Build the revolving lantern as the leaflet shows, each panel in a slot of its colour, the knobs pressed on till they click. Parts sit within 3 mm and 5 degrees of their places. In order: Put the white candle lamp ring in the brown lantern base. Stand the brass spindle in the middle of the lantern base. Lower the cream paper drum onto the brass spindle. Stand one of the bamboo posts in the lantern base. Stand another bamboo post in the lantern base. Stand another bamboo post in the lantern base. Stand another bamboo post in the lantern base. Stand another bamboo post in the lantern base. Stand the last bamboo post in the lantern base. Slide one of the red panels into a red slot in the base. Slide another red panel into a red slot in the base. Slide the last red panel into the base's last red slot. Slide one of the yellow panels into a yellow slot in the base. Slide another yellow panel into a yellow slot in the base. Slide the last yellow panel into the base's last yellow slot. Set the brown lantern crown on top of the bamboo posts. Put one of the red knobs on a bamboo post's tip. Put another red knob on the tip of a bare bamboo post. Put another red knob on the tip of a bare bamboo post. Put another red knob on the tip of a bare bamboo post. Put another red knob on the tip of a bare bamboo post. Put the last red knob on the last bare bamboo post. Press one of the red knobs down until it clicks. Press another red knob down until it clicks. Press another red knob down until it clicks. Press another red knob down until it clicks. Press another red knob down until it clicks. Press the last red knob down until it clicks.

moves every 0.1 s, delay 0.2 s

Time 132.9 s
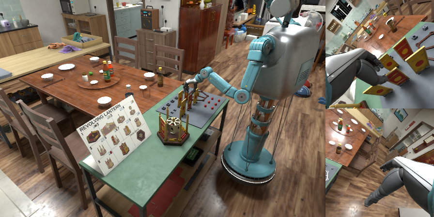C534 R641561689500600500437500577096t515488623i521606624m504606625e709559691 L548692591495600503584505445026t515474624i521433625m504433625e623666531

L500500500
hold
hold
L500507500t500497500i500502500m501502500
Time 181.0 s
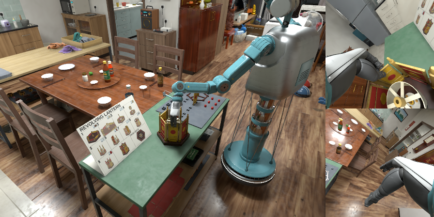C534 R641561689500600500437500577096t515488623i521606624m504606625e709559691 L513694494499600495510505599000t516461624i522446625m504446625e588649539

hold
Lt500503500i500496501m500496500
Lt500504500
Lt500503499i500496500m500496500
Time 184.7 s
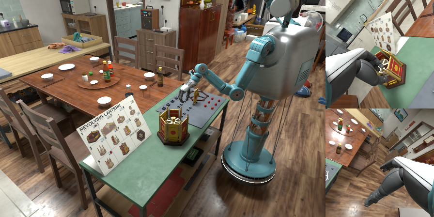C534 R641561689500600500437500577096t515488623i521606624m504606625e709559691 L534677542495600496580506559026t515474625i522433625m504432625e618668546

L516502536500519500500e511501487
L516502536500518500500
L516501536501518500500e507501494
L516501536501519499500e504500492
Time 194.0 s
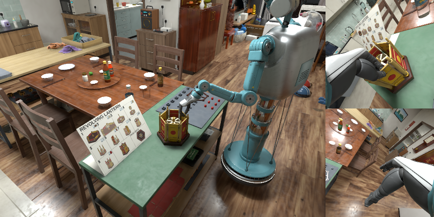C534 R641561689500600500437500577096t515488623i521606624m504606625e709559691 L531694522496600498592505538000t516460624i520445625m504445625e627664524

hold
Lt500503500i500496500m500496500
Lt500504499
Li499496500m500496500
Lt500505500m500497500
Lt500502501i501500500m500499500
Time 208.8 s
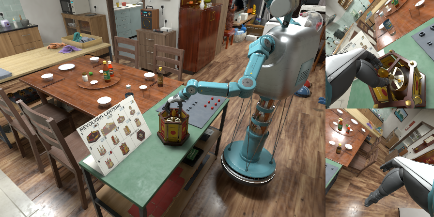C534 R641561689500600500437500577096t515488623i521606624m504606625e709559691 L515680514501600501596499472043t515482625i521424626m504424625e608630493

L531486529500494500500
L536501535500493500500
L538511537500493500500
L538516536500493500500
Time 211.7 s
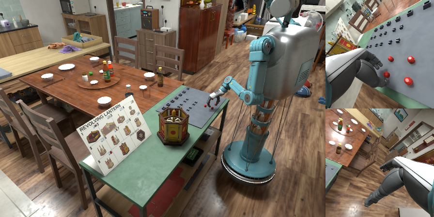C534 R641561689500600500437500577096t515488623i521606624m504606625e709559691 L595722594500600500597500525043t515482625i521424626m504424625e639668529

L500514500
L500515500m500505500
L500512500t500495499i500503499m500501500
L500507500t499500500i500501500m500501500
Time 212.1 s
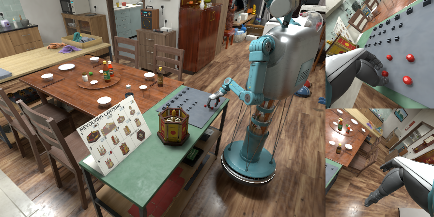C534 R641561689500600500437500577096t515488623i521606624m504606625e709559691 L595727594500600500597500525032t516477625i521430626m504429625e639668530

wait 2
Lt500501500
Lt501491500i501505500m500505500
Lt501491500m499505501
Lt501491500m499505501
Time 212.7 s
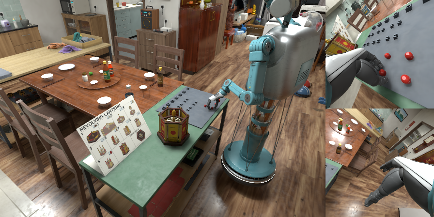C534 R641561689500600500437500577096t515488623i521606624m504606625e709559691 L595728594500600500597500525030t515476625i521431626m504430625e639668530

Lt501493500i500504500m500505501
Li500504500m500506500
Li500504500m500506499
Lt500497499i500504500m500507498
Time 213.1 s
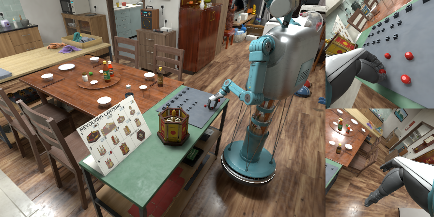C534 R641561689500600500437500577096t515488623i521606624m504606625e709559691 L595728594500600500597500525014t516465625i522437626m504437627e639668530

Lt499497499i499504500m501508498
Lt498497499i499504500
Lt498495498i499505499
Lt497494498i499506499
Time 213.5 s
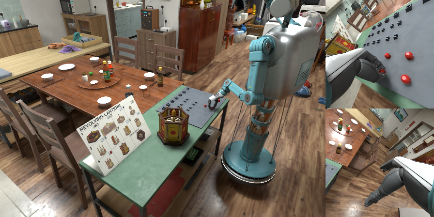C534 R641561689500600500437500577096t515488623i521606624m504606625e709559691 L595728594500600500597500525011t517467625i521440626m504441626e639668530

Lt497491498i499505499
hold
L500498500
L500487499
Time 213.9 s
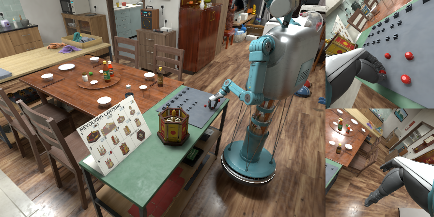C534 R641561689500600500437500577096t515488623i521606624m504606625e709559691 L595728594500600500597500525011t514468625i521442627m504442627e639668530

L497473497
L491461493e491496490
L483456488500501500500
L474458482
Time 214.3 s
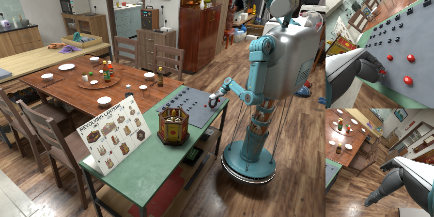C534 R641561689500600500437500577096t515488623i521606624m504606625e709559691 L594720593500600500597500525011t514467626i520442627m504442627e638667528

L468463477500502500500
L464469473500502501500
L461475471500502501500e477484475
L458479470500502501500e477481475
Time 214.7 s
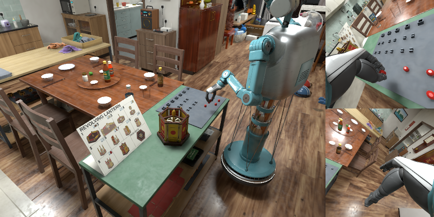C534 R641561689500600500437500577096t515488623i521606624m504606625e709559691 L583703584500600501597500523011t514467626i520442627m504442627e631663519

L457482469500502501500e480480476
L457484468e483480477
L457485468500502501500
L457484469500502501500
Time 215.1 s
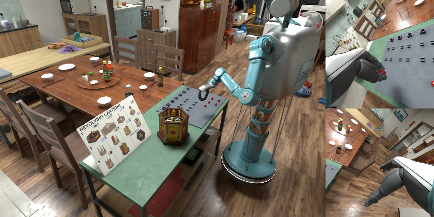C534 R641561689500600500437500577096t515488623i521606624m504606625e709559691 L563694569499600501598501520011t514467626i520442627m504442627e622655509

L457484469500502501500
L457484469500502501500
L457484468500502501500e486481488
L457485468500502501500e485481490
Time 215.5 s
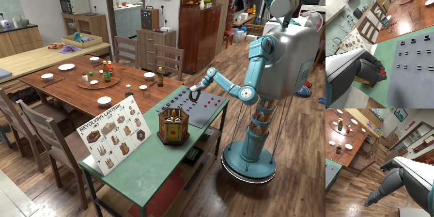C534 R641561689500600500437500577096t515488623i521606624m504606625e709559691 L547688557498600501598501517011t514467626i520442627m504442627e617647502

L457485469500502501500e485483493
L457484469500502501500e484484496
L457484469500502501500e483484497
L457485468500502501500e481484499
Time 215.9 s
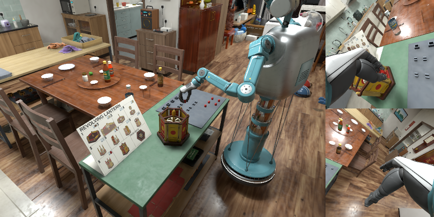C534 R641561689500600500437500577096t515488623i521606624m504606625e709559691 L529681543498600502599502514011t514467626i520442627m504442627e610639499

L457486468500502501500e480484501
L456487468500502501500e478483504
L456491468500502501500e476482507
L458500469e475483510
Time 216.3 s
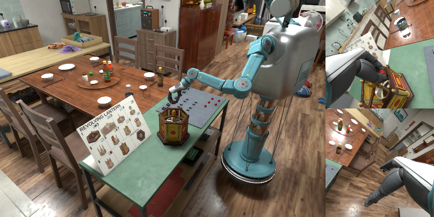C534 R641561689500600500437500577096t515488623i521606624m504606625e709559691 L511675529497600502599502511011t514467626i520442627m504442627e601632499

L462510472500501501500
L474516481
L487518490
L497513497499501501500
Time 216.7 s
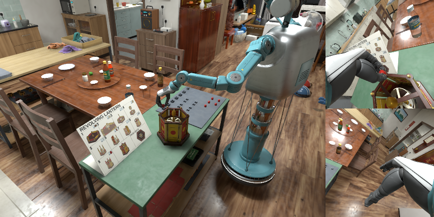C534 R641561689500600500437500577096t515488623i521606624m504606625e709559691 L494676516497600503600503509011t514467626i520442627m504442627e590626504

hold
L500502500500500501500
L500501500
hold
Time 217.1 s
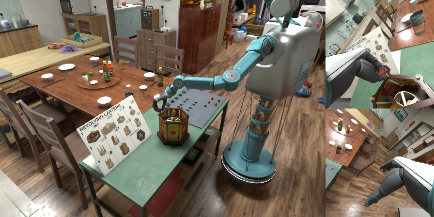C534 R641561689500600500437500577096t515488623i521606624m504606625e709559691 L492680515496600502600504508011t514467626i520442627m504442627e590627505

hold
hold
L499501502499500499500
L499503503498500498500
L499503502
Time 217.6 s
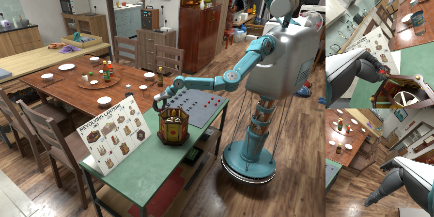C534 R641561689500600500437500577096t515488623i521606624m504606625e709559691 L492680515496600503600504508011t514467626i520442627m504442627e590627505

L500504501
L500504500
L500505500
L500506500
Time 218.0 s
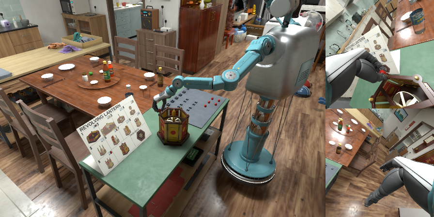C534 R641561689500600500437500577096t515488623i521606624m504606625e709559691 L492682516497600501600503508011t514467626i520442627m504442627e589627506

L500507500
L500507500
L500506500
L500504500
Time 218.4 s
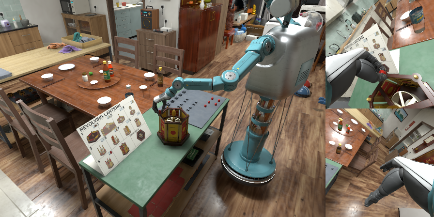C534 R641561689500600500437500577096t515488623i521606624m504606625e709559691 L492684516497600501600502508011t514467626i520442627m504442627e589628507

hold
hold
L500501500t500496499i500503499m500504498
Lt500499500i500501500m500501500
